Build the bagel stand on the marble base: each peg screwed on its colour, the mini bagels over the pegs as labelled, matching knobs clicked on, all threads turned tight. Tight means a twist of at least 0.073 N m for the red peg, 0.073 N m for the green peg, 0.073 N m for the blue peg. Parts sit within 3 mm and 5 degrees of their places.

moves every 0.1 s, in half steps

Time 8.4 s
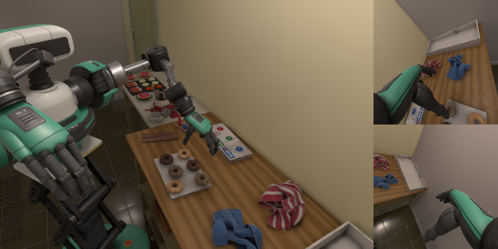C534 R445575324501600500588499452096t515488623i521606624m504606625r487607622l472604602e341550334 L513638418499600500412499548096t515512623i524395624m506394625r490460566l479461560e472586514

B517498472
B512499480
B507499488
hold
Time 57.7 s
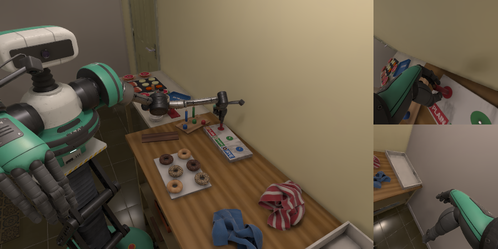C534 R442575317501600500584499446096t515488623i521606624m504606625r487607622l472604602e339550333 L555687545500600500492500400018t515470625i524437626m507436626r490460564l478460556e467641510

Lt500497500i500503500m500503500r500500503l501501504
Lt500494500i500505500m500506500r500500502
L501502497t500494500i500505500
L502502499500502500500t500497499i500502499m500502499
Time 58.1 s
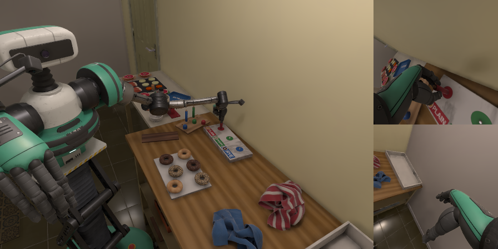C534 R442575317501600500584499446096t515488623i521606624m504606625r487607622l472604602e339550333 L555687545500600500492500400011t515466625i524440626m507441626r490460566l479461560e467641510

L500500500500506500500t501490497i499505498m499503498r500500498l500500499
L500500500500526500500t503483494i498509497m499507496r500500497l500500497
L500498500500552500500t502485494i499508497m499506497l501500497
L500498500501576502500t502485494i499509497m500507497r500500497
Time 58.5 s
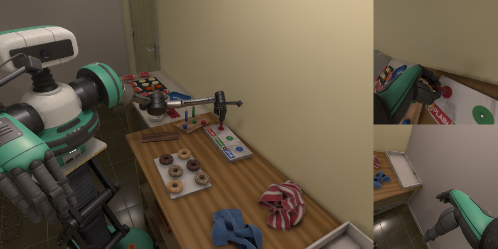C534 R442575317501600500584499446096t515488623i521606624m504606625r487607622l472604602e339550333 L555687544500600500473500404008t515464624i523441625m506442624r490460564l479461557e462644514

L500498500501590502500t502483494i498510497m500507497r500500497l501499497
L500498500500596500500t502481493i498510497m500508497
L501498497498596501500t502480492i498511496m500509496r500500497
L501498497501596502500r500500497l500500498
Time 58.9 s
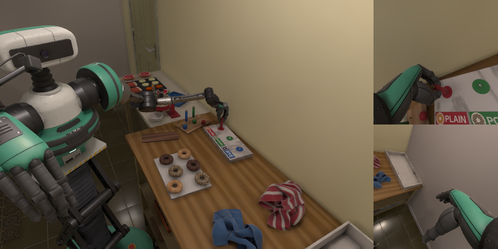C534 R442575318501600500584499446096t515488623i521606624m504606625r487607622l472604602e339550333 L555687545500600500419500442007t515464624i524441625m506442625r490460561l479460555e450645524

L501498497501596502500t503480492l500500498
L501498497500596500500r500499497l500500498
L501498497498596501500
L499498498499594503500
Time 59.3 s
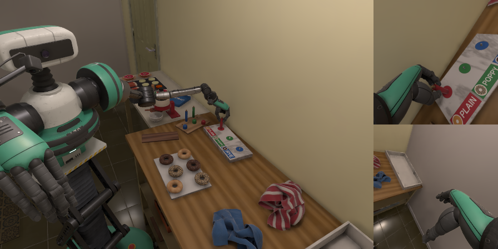C534 R442575318501600500584499446096t515488623i521606624m504606625r487607622l472604602e339550333 L555687545500600500400500507007t514464624i524442625m506442625r490459557l479460552e450640529

L501500496501590502500t503479492r499499499l500499499
L499500496500564500500
L499498496500530500500
Lr500498499l500499499
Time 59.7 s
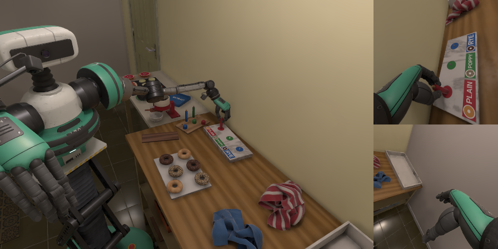C534 R442575318501600500584499446096t515488623i521606624m504606625r487607622l472604602e339550333 L555687545500600500414500551007t514464624i524442625m506443624r490459557l478459551e460632526

hold
Lt503481493i497509497m500508497
Lt501491498i499504499m500503499r500501500
L499498496500498500500t500501500i501500500m500500499l500501501
L499500496500486500500t500501500i501499500m500499500
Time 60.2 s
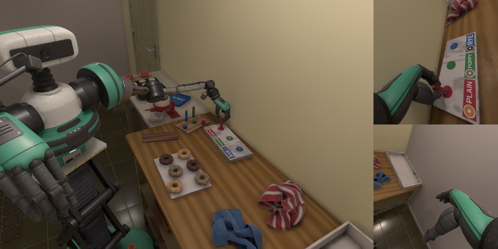C534 R442575317501600500584499446096t515488623i521606624m504606625r487607622l472604602e339550333 L555687545500600500414500551009t514465624i524442625m506442625r490458556l478459551e460632526

L499500496500472500500t500501500i500498500m500498500e468516517
L499500496500448500500t501501500i500497500m500497500
L499500496500422500500t501502500i500496500m500496500e445542512
L499500496499406498500t501502499i500498500
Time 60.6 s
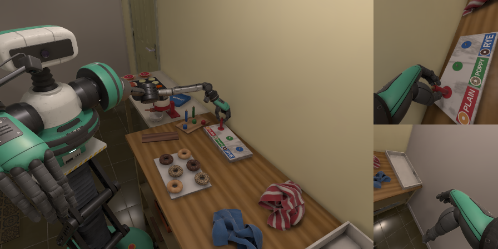C534 R442575317501600500584499446096t515488623i521606624m504606625r487607622l472604602e339550333 L555687544499600500401499517014t514468625i525439625m506439625r490458556l478459551e452638529

L502498499499402496500m500498500e473538490
L502498499499402498500
L502498499499398498500t500501500r500501502l501500501
L500500500502396499500i499499500r500503503l501502503
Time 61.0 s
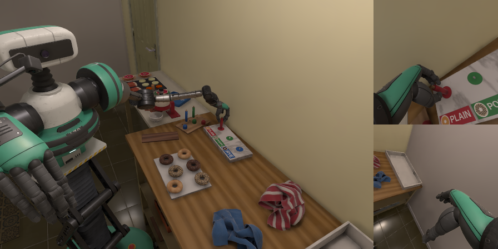C534 R442575317501600500584499446096t515488623i521606624m504606625r487607622l472604602e339550333 L555687544500600499415499448017t515469624i525438625m506437625r490459556l478459552e449644526

L500500500502396499500r500501506l501501505
L501500502502396499500
L501500502500394500500i500499500r500500503l500500502
L498498501500418500500r500500502l500500502
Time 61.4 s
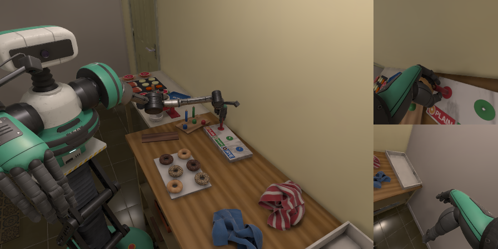C534 R442575317501600500584499446096t515488623i521606624m504606625r487607622l472604602e339550333 L555687545501600499474499404018t515470624i524437625m506437625r490460562l478461556e462643514

L497496499503458501500r500500502
Lr500500502
Lr500500502l501500502
Lr500500502
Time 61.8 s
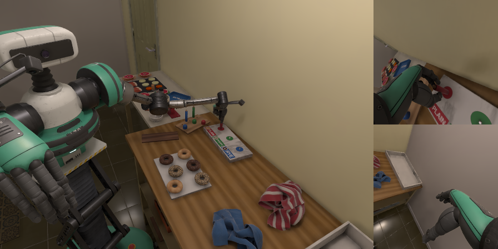C534 R442575317501600500584499446096t515488623i521606624m504606625r487607622l472604602e339550333 L555687545500600501492501400018t515470624i524436625m506437625r490460564l478461558e467641510

hold
Lt500499500i500502500m500502500
L502500499t500496500i500504500m500504500
L502500499498502501500i500504500
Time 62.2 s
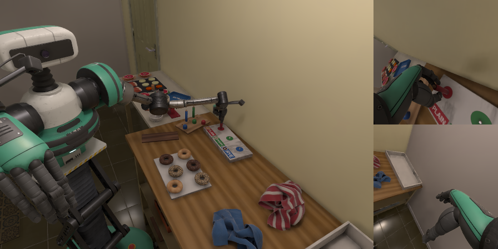C534 R442575317501600500584499446096t515488623i521606624m504606625r487607622l472604602e339550333 L555687544500600500492500400016t515469624i524438625m506438625r490460566l479461559e467641510

Li500504500m500504500
L500500500500506500500t500497500i500504500m500504500
L500500500500528500500i499500500m500499500
L499500498500554500500t501497499i499502499m500501499
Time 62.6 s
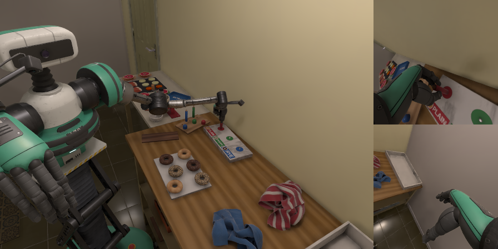C534 R442575317501600500584499446096t515488623i521606624m504606625r487607622l472604602e339550333 L556687545500600500483500401010t515466624i524441626m506441625r490460566l479461559e465642512

L499500498500578500500t502488496i499506497m500505497r500499498l500500498
L500498500501590502500t502481493i498511496m500510496r500500497
L500496500501596502500t502481493i498511496m499511495l501500497e440498556
L501496497500596500500r500500497
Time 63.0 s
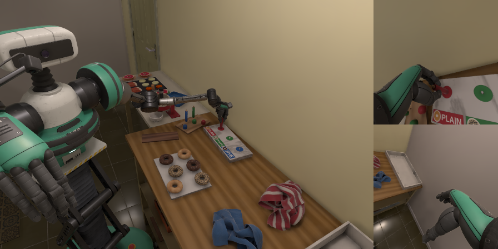C534 R442575318501600500584499446096t515488623i521606624m504606625r487607622l472604602e339550333 L555687545499600500429499430008t515464623i524441625m506441625r490460563l479461557e453644523

L501496497500596500500r500500497l501499498
L499498498500596500500l500500498
L500498500500596500500t501481493r500500497l500500498
L500498500499596503500
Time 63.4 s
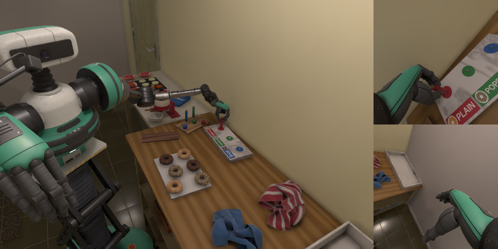C534 R442575318501600500584499446096t515488623i521606624m504606625r487607622l472604602e339550333 L555687545500600500400500492007t515464624i523442625m505442624r490460560l479461555e448640529

L502498499499594503500r500499497l500499498
L501500497501590502500
L501498497500560500500
L499498498499526498500t501480492m501509496r499499498l500499498
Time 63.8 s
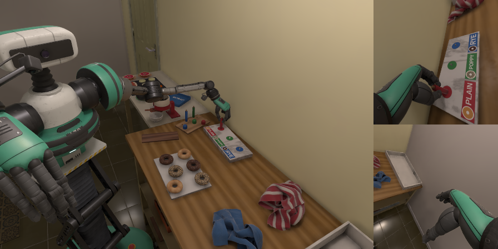C534 R442575317501600500584499446096t515488623i521606624m504606625r487607622l472604602e339550333 L555687544500600500413500549007t515464624i523443624m505443624r490459558l479460553e460632526

hold
hold
Lt500483494i499507498m500508497r500499499
L501498496501496502500t500493498i499503499m500503499r500499500
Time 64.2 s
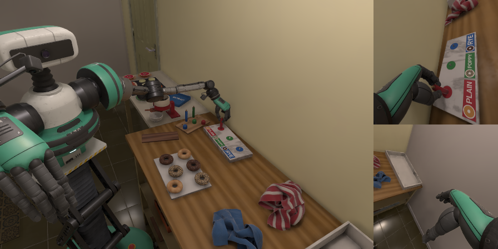C534 R442575318501600500584499446096t515488623i521606624m504606625r487607622l472604602e339550333 L555687545501600500414501551007t515464624i524443625m506442625r490458556l478459551e460632526

L501498496501484502500t500501500i500499500m499500500r500500501
L501498497500466500500t500501500m500499500l500500501
L501500496499440498500t500501500i500498500m500498500
L499500496499416498500t501501500i500497500m500497500e444542510
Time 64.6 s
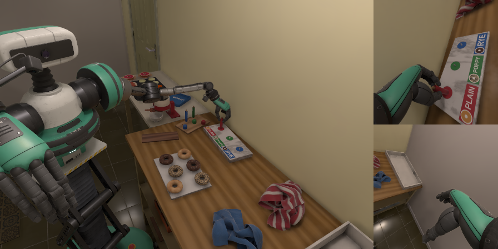C534 R442575317501600500584499446096t515488623i521606624m504606625r487607622l472604602e339550333 L556687544500600500404500528012t515468624i524442625m506441625r490458557l478459552e454636529

L497498499499404498500t501501499
L500498500499402498500m500498499
L502500499499400498500
L502502499499398498500
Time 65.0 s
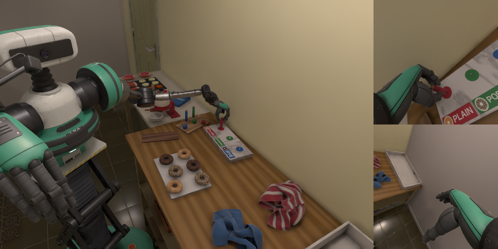C534 R442575317501600500584499446096t515488623i521606624m504606625r487607622l472604602e339550333 L555687544500600499409499459016t515469624i524439625m506438624r490458557l478459552e448642528

L500500500502396499500
L500500500502396499500i500499500r500500502l501501502
L499500503500394500500t500501501m500499501l501501503
L499500503500398500500i500498501r500503504l500500503
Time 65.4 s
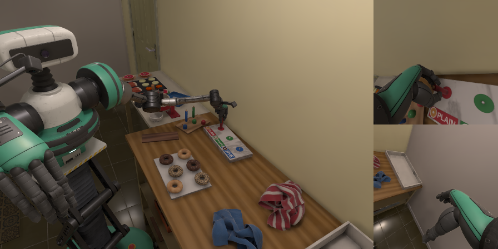C534 R442575317501600500584499446096t515488623i521606624m504606625r487607622l472604602e339550333 L556687545501600499461500408016t515469624i524438625m506437624r490459559l478460553e459643518

L498498501501430502500r500501505l500500503
L497498499503468503500l500500503
Lr500499503
Lr500500502l500500502
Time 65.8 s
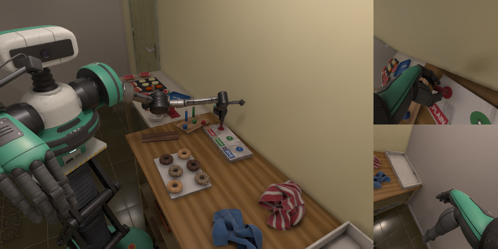C534 R442575317501600500584499446096t515488623i521606624m504606625r487607622l472604602e339550333 L556687544500600501492501400018t515470624i524437626m506437625r490460564l478460557e467640511

Lr500500502
Lr500500502
Lt500495500i500505500m500504500l501501502
L502500499498502501500i500506500m500505500
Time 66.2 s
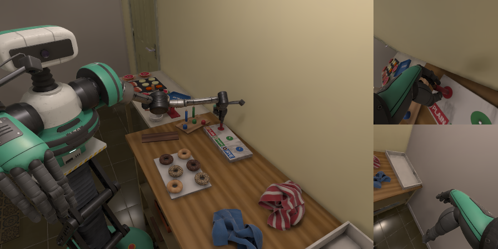C534 R442575317501600500584499446096t515488623i521606624m504606625r487607622l472604602e339550333 L555687544500600500492500400014t515468624i524439626m506438625r490460566l478460559e468640511

Lt500495500i500506500l501501501
L500500500500502500500t500498499i500502499m500500499
L499500498500512500500t501492497i499504498m500502498r500500498l500500498
L499500498500538500500t501486495i498507497m500505497r500500497l500500497
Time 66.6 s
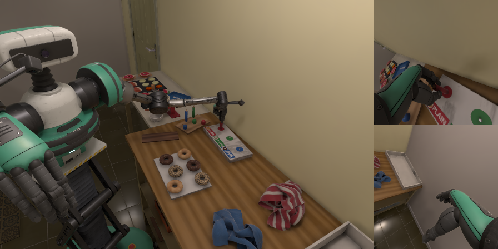C534 R442575317501600500584499446096t515488623i521606624m504606625r487607622l472604602e339550333 L556687544500600500485500401009t515465624i524441626m506440624r490460565l479461559e467641511

L500498500500562500500t501485495i498509497m500507497l501500497
L500496500500578500500r500500497l501499497
L499498498500586500500t501485495i498509497m500507498r500500497
L499498498500590500500t502483494i498510497m500508497l500500498
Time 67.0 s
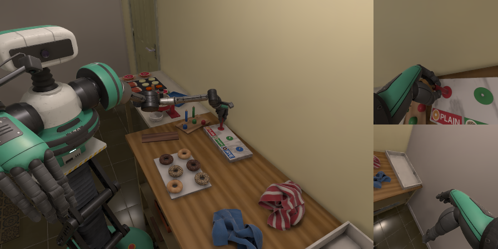C534 R442575318501600500584499446096t515488623i521606624m504606625r487607622l472604602e339550333 L555687544500600500434500425007t515464624i524442625m506441625r490460562l479460555e455644522

L502496499500578500500i498510496r500500497l500500498
L502496499500544500500t502481493i498511496m500509496l500500498
Lr500499497l500499498
Lt502480492l500499498
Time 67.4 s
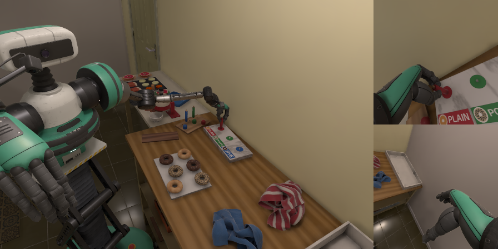C534 R442575318501600500584499446096t515488623i521606624m504606625r487607622l472604602e339550333 L555687545500600500415500447007t515464624i524443625m506441625r490460558l479459553e449643526

hold
L501496497500514500500r500499498l500499498
L501498497500548500500
L501498497501576502500
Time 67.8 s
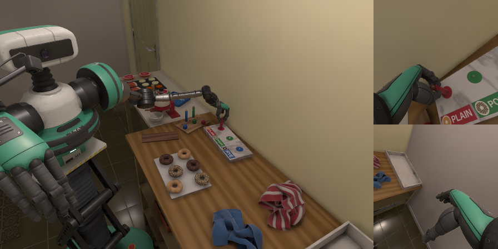C534 R442575318501600500584499446096t515488623i521606624m504606625r487607622l472604602e339550333 L555687545500600500406500467007t515464624i524443625m506441625r490459556l478458551e448643527

L499498498501588502500i498509496r499498499
L502498499500576500500
L501498497499544498500
hold
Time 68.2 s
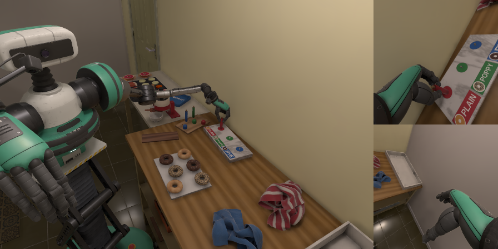C534 R442575318501600500584499446096t515488623i521606624m504606625r487607622l472604602e339550333 L555687545501600500401501510007t516464624i524443625m506442624r490457556l478458551e450639529

hold
L501498497499524503500
L501498497501548502500
L501498497501558502500
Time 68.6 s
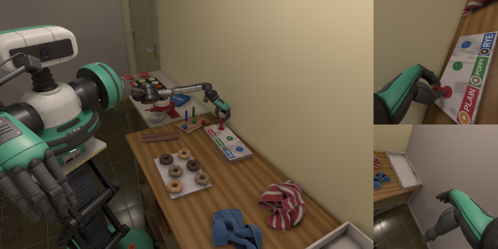C534 R442575318501600500584499446096t515488623i521606624m504606625r487607622l472604602e339550333 L555687545501600500405500531007t517464624i524442625m506442624r490457556l478458551e453636529

L501500496501556502500
L499500496499536503500
L499498496
L499498496501504502500t498480492
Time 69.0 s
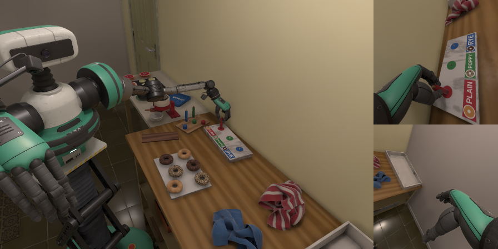C534 R442575318501600500584499446096t515488623i521606624m504606625r487607622l472604602e339550333 L556687545500600500414500551007t518464624i524442625m506443624r490457556l478458551e460631526

hold
hold
L498500494500498500500t497485494i499508497m500505497
L498500494498496501500t499495498i500503499m500502499
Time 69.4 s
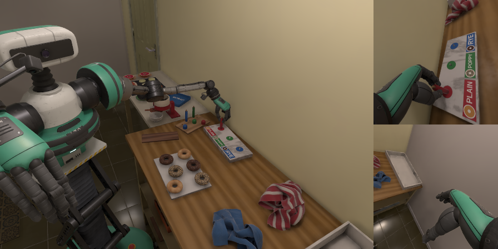C534 R442575318501600500584499446096t515488623i521606624m504606625r487607622l472604602e339550333 L556687545501600501414500550007t518464624i524442625m506443624r490457556l478458551e460632526

L498498494498484501500t500501500i500499500m500499500
L498498494500466500500t500501500i499498500m500498500
L498500494500438500500t500501500i499497500m500498500
L499500496500416500500t501501500i500497500m500498500e447544507
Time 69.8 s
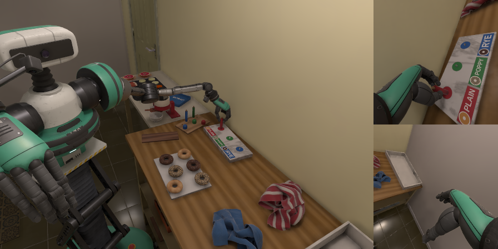C534 R442575317501600500584499446096t515488623i521606624m504606625r487607622l472604602e339550333 L555687544500600500402500520012t518467624i523440625m506440625r490457556l478458551e453636529

L499500498499406498500t501502500i500497500m500497500
L499500498499402498500
L499500498499400498500i500499500
L500500500500398500500
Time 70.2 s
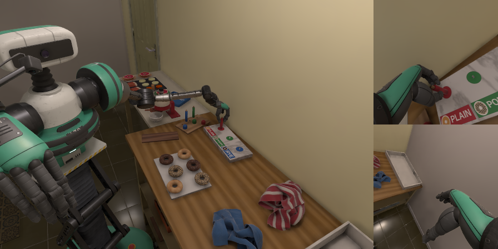C534 R442575317501600500584499446096t515488623i521606624m504606625r487607622l472604602e339550333 L555687544500600499413500451017t519469624i523437625m506437625r490457556l478458551e448643527

L500500500500396500500m500501500
L501502502502394499500
L501502502502394499500
L498500501501398502500t499500500r500501501l500500501
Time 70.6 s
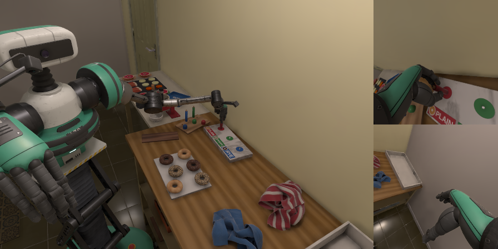C534 R442575317501600500584499446096t515488623i521606624m504606625r487607622l472604602e339550333 L556687545501600499470500405016t519469624i523437625m506438625r490457556l478458551e459644517

L497498499501430502500t498501500m500499500r500502504l500502504
L497496499503470501500t497501500i500499500l500501503
Lr500501507l500501504
L496500501501498502500m500499500r500501505
